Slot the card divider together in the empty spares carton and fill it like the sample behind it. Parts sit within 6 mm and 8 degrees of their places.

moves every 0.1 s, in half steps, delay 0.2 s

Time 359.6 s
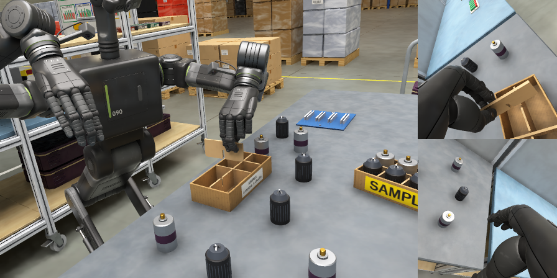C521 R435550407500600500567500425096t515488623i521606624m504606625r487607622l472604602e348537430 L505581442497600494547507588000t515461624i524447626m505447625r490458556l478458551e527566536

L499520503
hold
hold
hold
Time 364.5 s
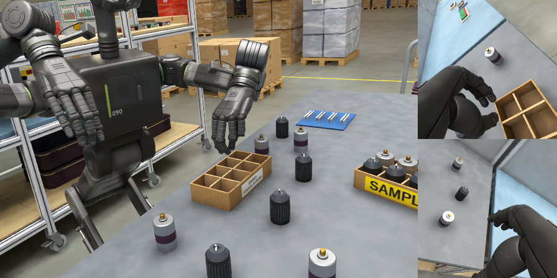C521 R435550407500600500567500425096t515488623i521606624m504606625r487607622l472604602e348537430 L503579440497600495554506584015t515468624i524438626m507438625r490460566l478460559e524564532

Lt501535499i493465497m501514459
Lt501528496i495476495m501502467
Li496488496m501498482l500501500
hold
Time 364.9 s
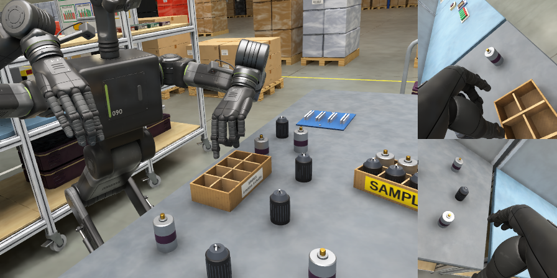C521 R435550407500600500567500425096t515488623i521606624m504606625r487607622l472604602e348537430 L503579440497600495555506584057t515501626i518401626m506458586r490460566l479460559e524564532

hold
L516498535500488500500t500499500i499502500
L532498569502476499500t500493501i500508500
L547498592503470501500t500488501i500510500
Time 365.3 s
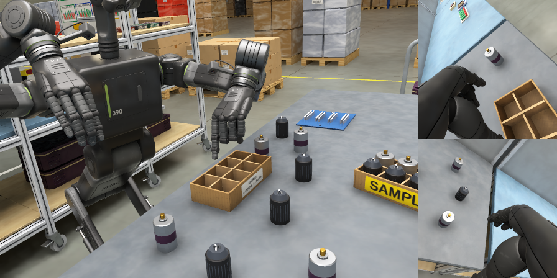C521 R435550407500600500567500425096t515488623i521606624m504606625r487607622l472604602e348537430 L503579440497600495555506584070t515512623i515398625m506456575r490460566l479461559e524564532

L549498597503468501500t500486500i500508499
L550498601504464499500t500488500i500509499
L548498602504464499500t500488500i500511500e533500603
L547498600504466501500t500495500i500504500
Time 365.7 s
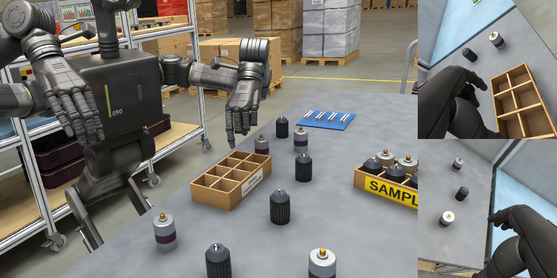C521 R435550407500600500567500425096t515488623i521606624m504606625r487607622l472604602e348537430 L512579458498600496536505593052t516500624i515409625m506456575r490460566l479461559e533568549

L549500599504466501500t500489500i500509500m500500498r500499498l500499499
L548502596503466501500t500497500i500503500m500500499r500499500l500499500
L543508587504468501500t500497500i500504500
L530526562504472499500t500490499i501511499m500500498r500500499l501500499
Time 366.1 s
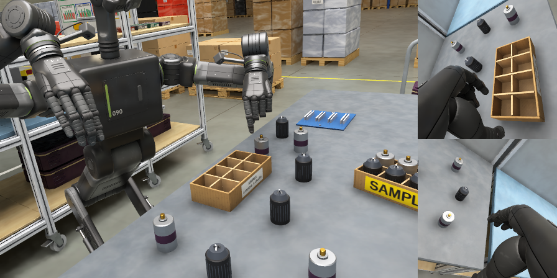C521 R435550407500600500567500425096t515488623i521606624m504606625r487607622l472604602e348537430 L523579479500600498510502600037t515489624i515419625m506456574r490460565l479461559e539568572

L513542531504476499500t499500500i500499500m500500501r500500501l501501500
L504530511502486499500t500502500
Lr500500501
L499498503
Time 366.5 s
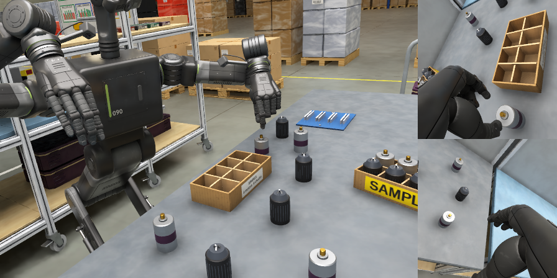C521 R435550407500600500567500425096t515488623i521606624m504606625r487607622l472604602e348537430 L529586493500600500486500599027t515482624i516425625m506456573r490460566l479461559e539570587

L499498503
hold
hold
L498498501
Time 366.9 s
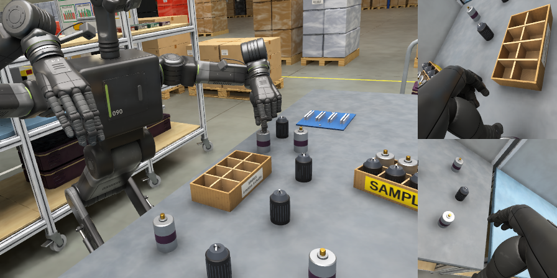C521 R435550407500600500567500425096t515488623i521606624m504606625r487607622l472604602e348537430 L529586493500600500486500599032t515485624i515421625m506456574r490460566l479461559e539570588

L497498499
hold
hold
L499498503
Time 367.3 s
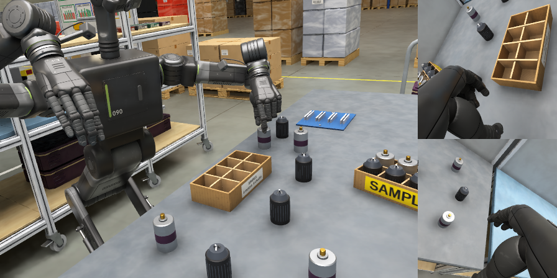C521 R435550407500600500567500425096t515488623i521606624m504606625r487607622l472604602e348537430 L529586493500600500486500599032t515485624i515421625m506456574r490460566l479461559e539570587

hold
L502498518
L509498545
L515498569
L517498581
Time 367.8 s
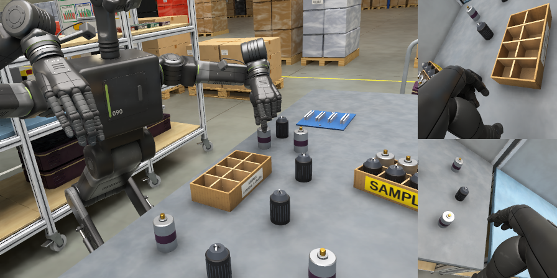C521 R435550407500600500567500425096t515488623i521606624m504606625r487607622l472604602e348537430 L530586495500600500486500599032t515485624i515421625m506456574r490460566l479461559e538570589

L516498577
L514498565
L509498544
L505498520
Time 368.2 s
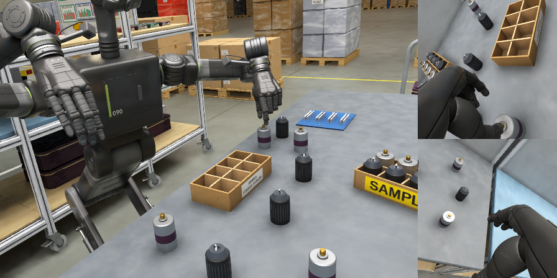C521 R435550407500600500567500425096t515488623i521606624m504606625r487607622l472604602e348537430 L533586511500600500486500599032t515485624i515421625m506456574r490460566l479461559e535567606

hold
hold
hold
L498514501
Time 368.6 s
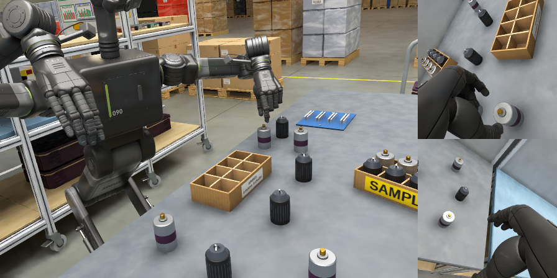C521 R435550407500600500567500425096t515488623i521606624m504606625r487607622l472604602e348537430 L534586515500600500486500599032t515485624i515421625m506456574r490460566l479461559e533565613

L498532501
L499540503
L498540501
L498532501
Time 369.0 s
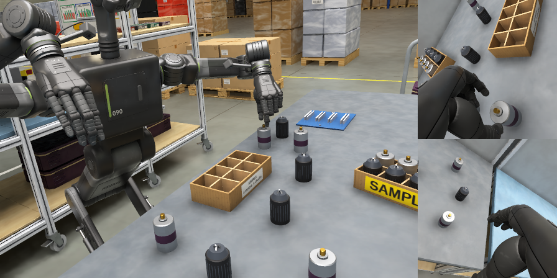C521 R435550407500600500567500425096t515488623i521606624m504606625r487607622l472604602e348537430 L534591515500600500486500599032t515485624i515421625m506456574r490460566l479461559e532565613

L498522501
L498512501
hold
hold
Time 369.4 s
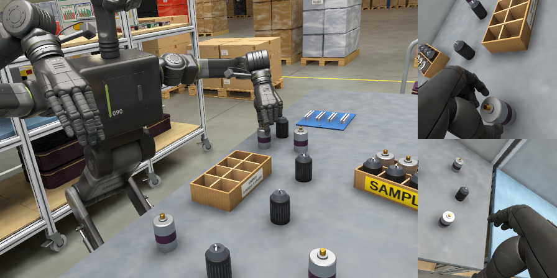C521 R435550407500600500567500425096t515488623i521606624m504606625r487607622l472604602e348537430 L534598515500600500486500599032t515485624i515421625m506456574r490460566l479461559e531566615

hold
Lt500494500i500505500
Lt500489500i500511500
Lt500495500i500504500m500500499
Lt501490498i501508498m500500497r500500497l500499498
Lt501483496i502515496l500500497
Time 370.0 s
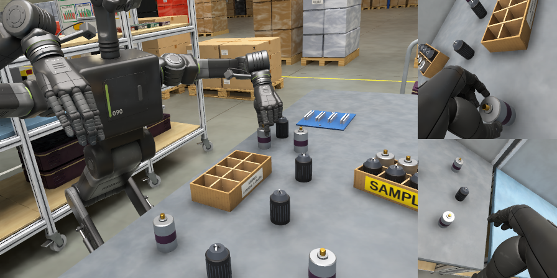C521 R435550407500600500567500425096t515488623i521606624m504606625r487607622l472604602e348537430 L534598515500600500486500599025t515481624i515426625m506456574r490460566l479461559e531566615

Lt501482496i502516496m500500497r500500497l501500497
L500482500t501480496i502519496m500500497r500500497l501500498
L500454500m500500497r500500497l501499498
L498424501m500500497r500500497l500500498e511484482
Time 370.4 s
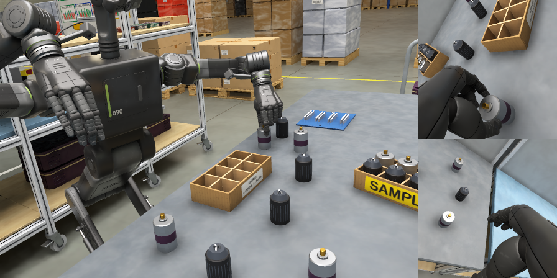C521 R435550407500600500567500425096t515488623i521606624m504606625r487607622l472604602e348537430 L534598515500600500486500599022t515478624i516428625m507456571r490460563l479461556e531566615

L497402499m500500497r500500497l500500498e515482471
L492402482500498500500e523490445
L483418457500496500500m500500497r500499497l500499498e528496416
L475444433500494500500e528498397
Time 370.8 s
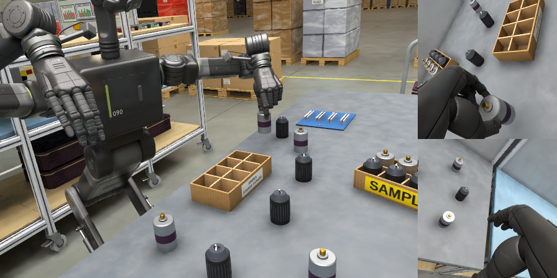C521 R435550407500600500567500425096t515488623i521606624m504606625r487607622l472604602e348537430 L534579514500600500485500599021t515478624i515428625m507456567r490460559l479461553e535564608

L468472414500492500500e523500388
L465490406500492500500m500499498r499499499l500499499e515502391
L465494406500492500500e506498394
L465496406500492500500e498496397
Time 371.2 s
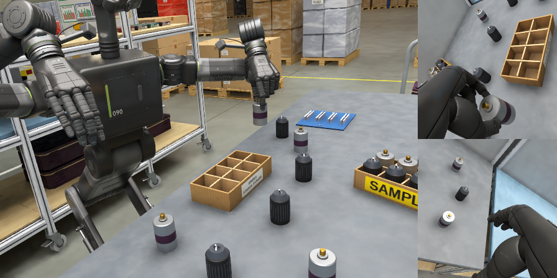C521 R436551407500600500567500425096t515488623i521606624m504606625r487607622l472604602e348537430 L528572496500600500480500598022t515478624i515428625m507456564r490459557l479459552e540564585

L466496408499492498500r500498499l500499499e493494401
L467498406499492498500e487492401
L467496406497492499500e480490405
L469502411498492501500e475492416
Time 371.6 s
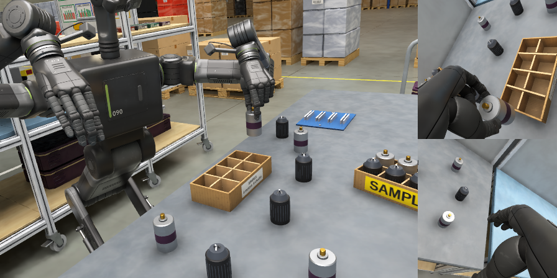C521 R435550407500600500567500425096t515488623i521606624m504606625r487607622l472604602e348537430 L521572475500600501474499597022t515478624i515428625m507455563r490457556l478458551e538562563

L471516423498492501500e475500428
L478530444497492499500e481510452
L490544470497494499500
L497536492498496501500
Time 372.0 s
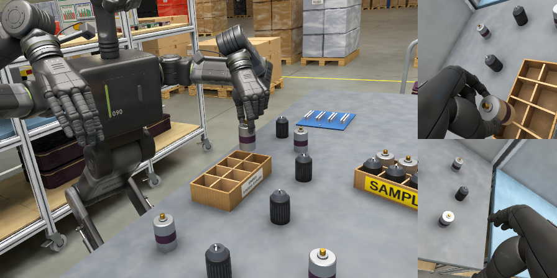C521 R435551407500600500567500425096t515488623i521606624m504606625r487607622l472604602e348537430 L515576458500600501469499595022t515478624i515428625m507455563r490457556l478458550e533562547

L499516503
hold
hold
hold
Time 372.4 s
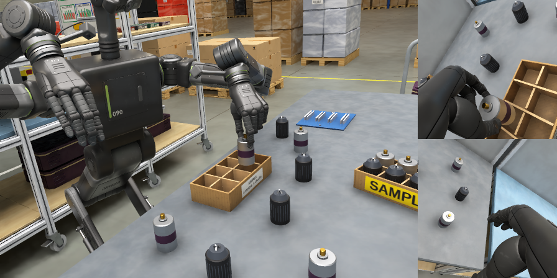C521 R435550407500600500567500425096t515488623i521606624m504606625r487607622l472604602e348537430 L515582456500600500467500594022t515478624i515428625m507455563r490457556l478458550e533565547

L501496502
L501498504
L501504504
L500512506
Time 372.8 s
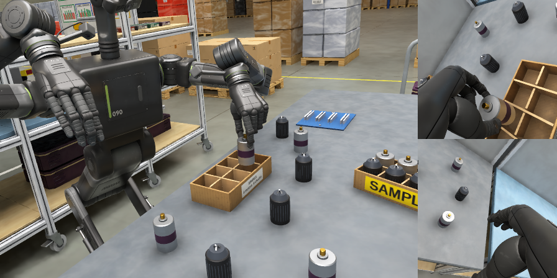C521 R435550407500600500567500425096t515488623i521606624m504606625r487607622l472604602e348537430 L515582456500600500467500594022t515478624i515428625m507455563r490457556l478458550e533565547

L499522504
L501532504
L501538504
L499542504
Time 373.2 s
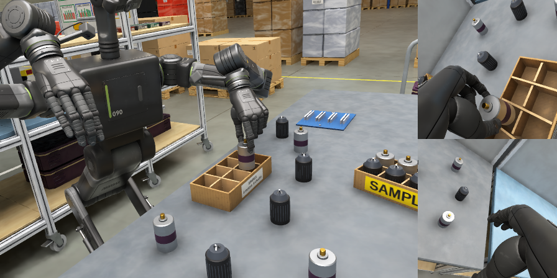C521 R435550407500600500567500425096t515488623i521606624m504606625r487607622l472604602e348537430 L515587456500600500467500594022t515478624i515428625m507455563r490457556l478458550e533568548

L499534503
L499526503
L499510503
hold
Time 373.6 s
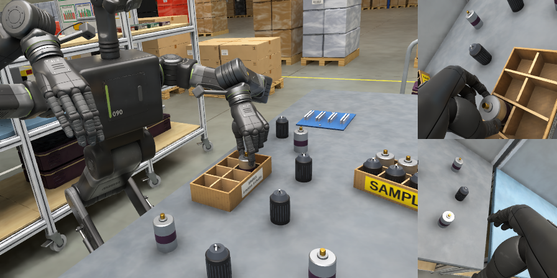C521 R435550407500600500567500425096t515488623i521606624m504606625r487607622l472604602e348537430 L515595456500600500467500594022t515478624i515428625m507455563r490457556l478458550e533572550

L501496502
hold
hold
hold
L499494504
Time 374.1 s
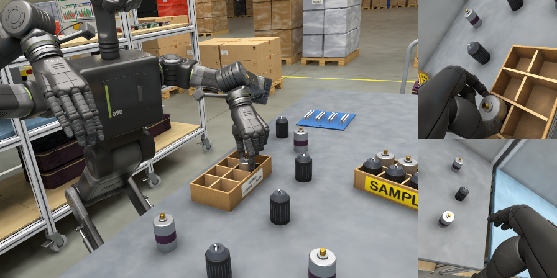C521 R435550407500600500567500425096t515488623i521606624m504606625r487607622l472604602e348537430 L515596456500600500467500594022t515478624i515428625m507455563r490457556l478458550e533573550

hold
L501494504
hold
hold
hold
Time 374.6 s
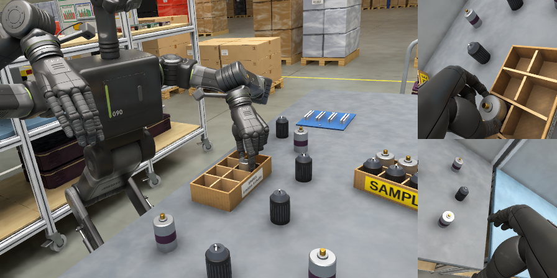C521 R435550407500600500567500425096t515488623i521606624m504606625r487607622l472604602e348537430 L515596457500600500467500594022t515478624i515428625m507455563r490457556l478458550e533573550

L501500502t501490498i501510498
Lt499500500i500501500
L499500503t500501500i500499500
Lt500501500i500498500
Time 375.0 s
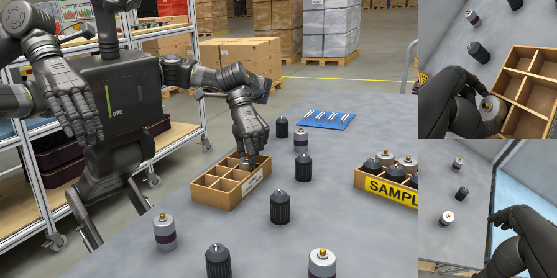C521 R435550407500600500567500425096t515488623i521606624m504606625r487607622l472604602e348537430 L515596456500600500467500594022t515478624i515427625m507455563r490457556l478458550e533573550

Lt500501500i500498500
Lt500502500i500498500
L501496504t500506500i500495500m500501504r500502504l500502503
L501488504t500505500i500496500m500501506r500501503l500501503
L501462504i500498500m500500506r500502507l501502506
L503438503m500500506r500500504l501501503
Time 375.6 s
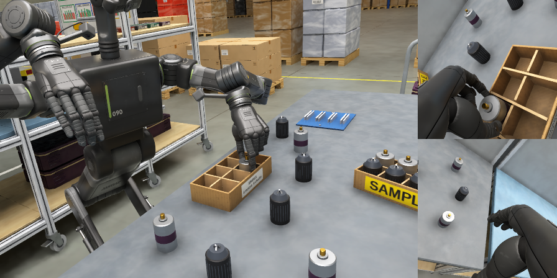C521 R435550407500600500567500425096t515488623i521606624m504606625r487607622l472604602e348537430 L515596457500600500467500594030t515484625i515422625m507456565r490458558l478459552e533573550

L520426502m500500505r500500504e503454490
L541428503r500500502l500500502
L569448504m500500502r500500502
L588480503500502500500r500500502
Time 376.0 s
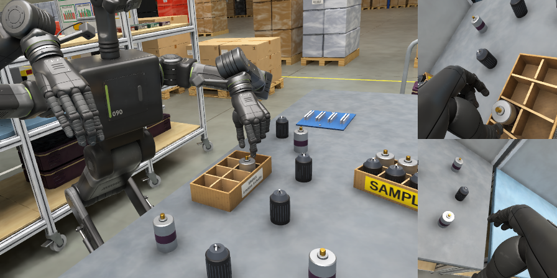C521 R435550407500600500567500425096t515488623i521606624m504606625r487607622l472604602e348537430 L518583456500600500467500594033t515486625i515421625m507456573r490459563l478460556e534565549

L599494504l500500502
L599498504r500501501
L588506503l501500501
L575516504499502498500
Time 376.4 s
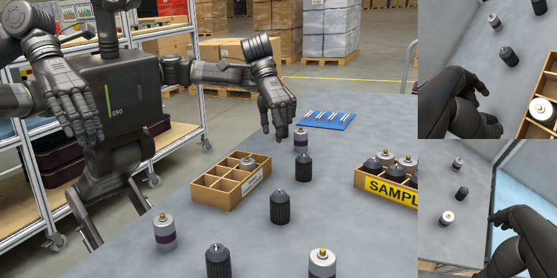C521 R435550407500600500567500425096t515488623i521606624m504606625r487607622l472604602e348537430 L537579457499600500468500595033t515486625i515421625m507456574r490459565l478460559e535563552

L547530503
L524540502
L508528504
hold
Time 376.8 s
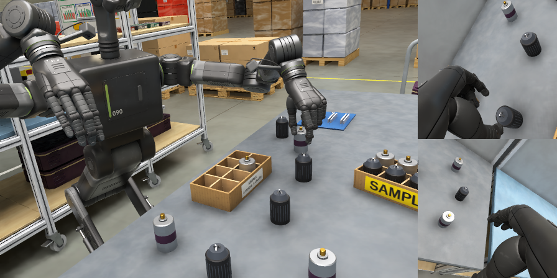C521 R435550407500600500567500425096t515488623i521606624m504606625r487607622l472604602e348537430 L550583457500600500469500595033t515486625i515421625m507456574r490460566l479460559e535564552

hold
hold
L501514502
L501532502
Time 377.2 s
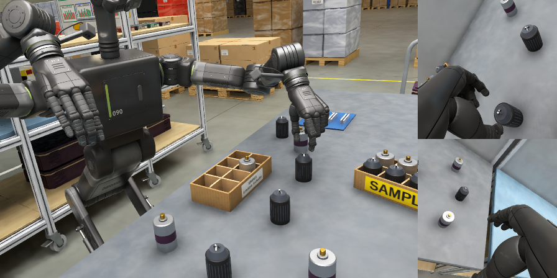C521 R435550407500600500567500425096t515488623i521606624m504606625r487607622l472604602e348537430 L551587457500600500469500595033t515486625i515421625m507456574r490460566l479460559e535566553

L501542502
L499538503
L499532503
L499522503
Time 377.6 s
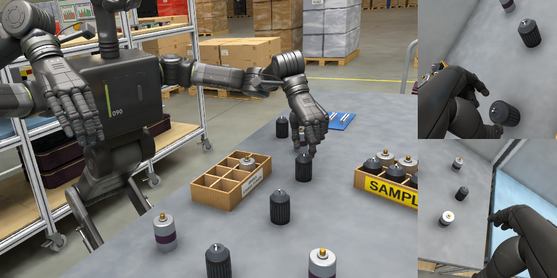C521 R435550407500600500567500425096t515488623i521606624m504606625r487607622l472604602e348537430 L552593457500600500469500595033t515486625i515421625m507456574r490460566l479460559e535569554

L499512503
hold
hold
hold
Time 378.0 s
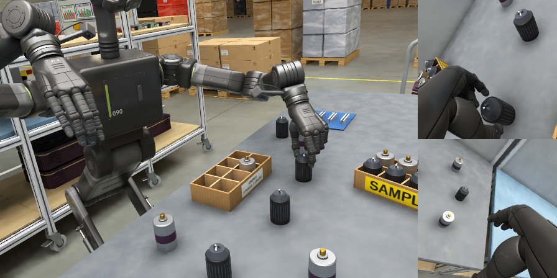C521 R435550407500600500567500425096t515488623i521606624m504606625r487607622l472604602e348537430 L551598457500600500469500595033t515486625i515421625m507456574r490460566l479460559e535572555

Lt500494500i500506500
Lt500489500i500511500
Lt500495499i500505499
Lt501489498i501510498m500500498r500500498l500500498
Lt501482496i502516496m500500497r500500497
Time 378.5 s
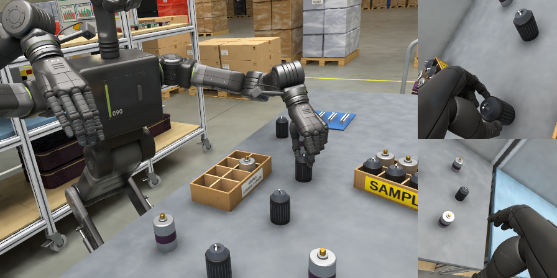C521 R435550407500600500567500425096t515488623i521606624m504606625r487607622l472604602e348537430 L551598457500600500469500595024t515481625i515427626m507456574r490460566l479460559e535572555

Lt501480496i502518496m500500497r500500497l500500497
L501480502t501479495i502519495m500500497r500500497e503484497
L501452502t502479495m500500497r500500497l501499498
L499422503m500500497r500500497l501499498
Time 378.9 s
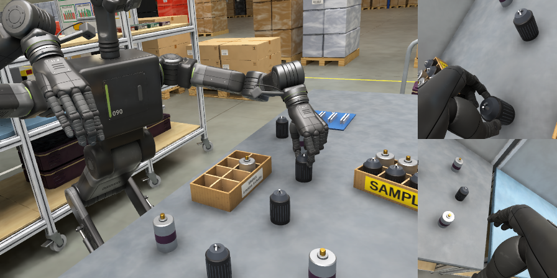C521 R435550407500600500567500425096t515488623i521606624m504606625r487607622l472604602e348537430 L552598457500600500469500595022t514479624i515428625m507456570r490460562l479460556e535571555

L494402502m500500497r500500497l500499498
L477402506
L446424510m500500497r500499497l500500498
L420452515
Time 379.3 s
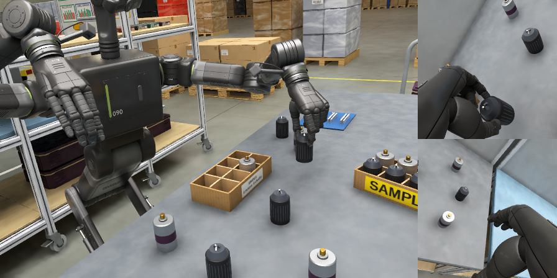C521 R435550407500600500567500425096t515488623i521606624m504606625r487607622l472604602e348537430 L551582457500600500469500595022t515479624i515428625m507456567r490460559l479459554e535564553

L406480516500498500500m500500497l500499498
L400500518e501504502
L398506518m500499498r499499499l500499499e499504498
L400504518e497504491
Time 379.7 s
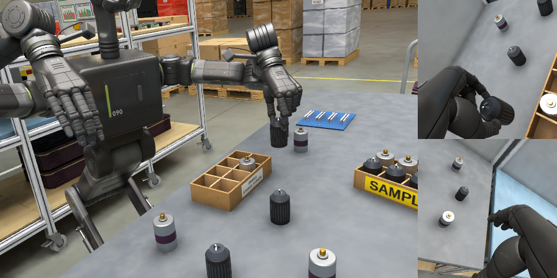C521 R435550407500600500567500425096t515488623i521606624m504606625r487607622l472604602e348537430 L533574460500600500468501595022t515479624i515428625m507456564r490459557l478459552e535561552

L406504516501498502500e491504480
L416502514e491502480
L428500512e490500478
L453502510e494500483
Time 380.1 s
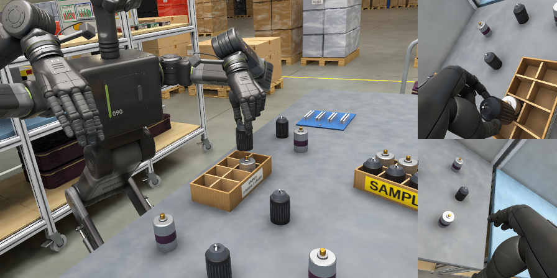C521 R435550407500600500567500425096t515488623i521606624m504606625r487607622l472604602e348537430 L512576463500600500467500594023t515479624i515428625m507455562r490458556l478458551e535562551

L479500505
hold
L501494504500500500500
hold
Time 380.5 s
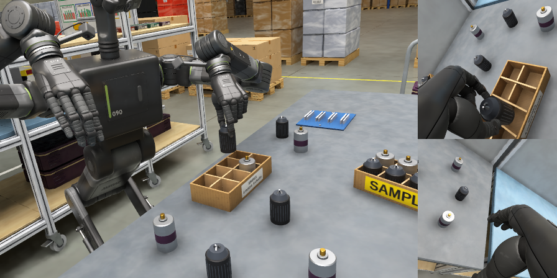C521 R435550407500600500567500425096t515488623i521606624m504606625r487607622l472604602e348537430 L504577464500600500467500594023t515479624i515428625m507455562r490458556l478458551e534562548

L499502503
L499514503
L501526504
L501534504
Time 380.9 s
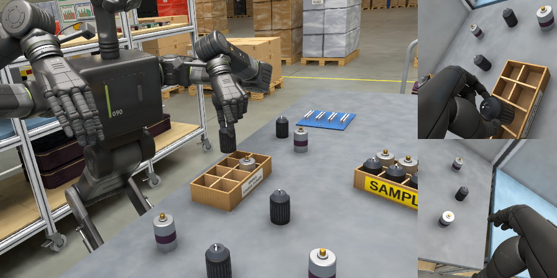C521 R435550407500600500567500425096t515488623i521606624m504606625r487607622l472604602e348537430 L504578464500600500467500594023t515479624i515428625m507455562r490458556l478458551e534563548

L501540504
L499544503
L499546503
L499542503
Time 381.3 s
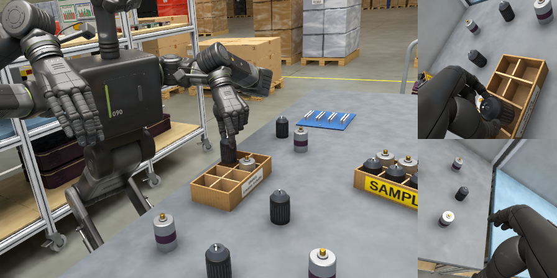C521 R435550407500600500567500425096t515488623i521606624m504606625r487607622l472604602e348537430 L504586464500600500467500594023t515479624i515428625m507455562r490458556l478458551e534567550

L501534504
L501526504
L501516502
hold
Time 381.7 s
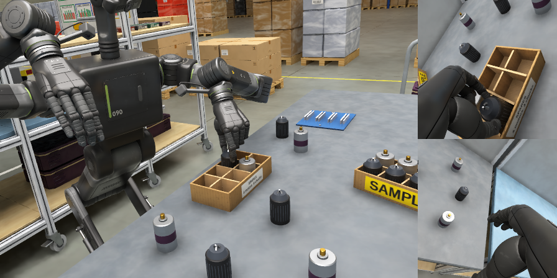C521 R435550407500600500567500425096t515488623i521606624m504606625r487607622l472604602e348537430 L504595464500600500467500594023t515479624i515428625m507455562r490458556l478458551e534573552

hold
hold
L499500503t501490498i502510498
Lt499500500i500501500
Lt500501500i500499500
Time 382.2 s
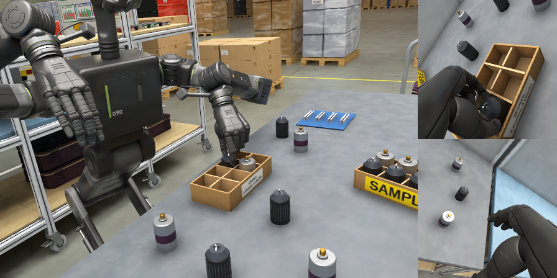C521 R435550407500600500567500425096t515488623i521606624m504606625r487607622l472604602e348537430 L504597464500600500467500594023t515479624i515428625m507455562r490458556l478458551e533574552

L501498504t500502500i499499500
Lt500502500i500498500
Lt500502500i500498500
L499496503t500504500i500495500m500501504r500501504l501502502
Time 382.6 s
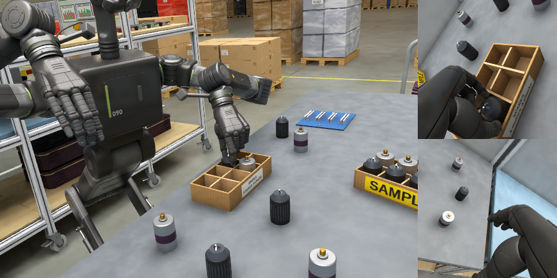C521 R435550407500600500567500425096t515488623i521606624m504606625r487607622l472604602e348537430 L504597464500600500467500594026t515481624i514426625m507455562r490458556l478458551e533574552

L499488503i500496500m500502507l500501503
L501458502m500501509r500501507l501502505
L505428507l500501504
L524418519500498500500m500500504r500500504l500500503e511452507
L548426534m500500503l500500502
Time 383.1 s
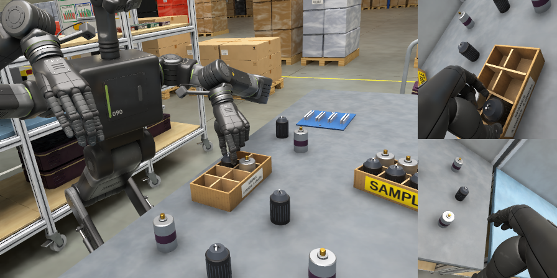C521 R435550407500600500567500425096t515488623i521606624m504606625r487607622l472604602e348537430 L504591464500600500467500594032t514485624i514421625m507457571r490460562l478460556e534570551

L573456551500496500500r500500502
L587484561500494500500l501500501
L592496565500492500500l501500501
L590498564500494500500
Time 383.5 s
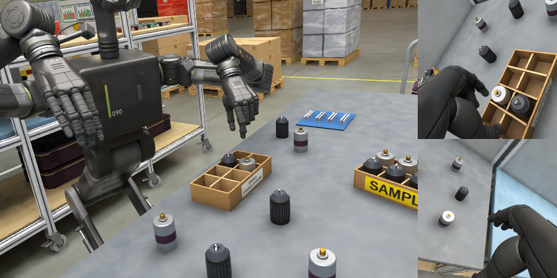C521 R435550407500600500567500425096t515488623i521606624m504606625r487607622l472604602e348537430 L513579470500600500465500594032t514486624i514421625m507457574r490460565l478460558e537565558

L589498562500494500500l500501501
L589498562500494500500
L589498562500494500500e501492576
L590500564500492500500
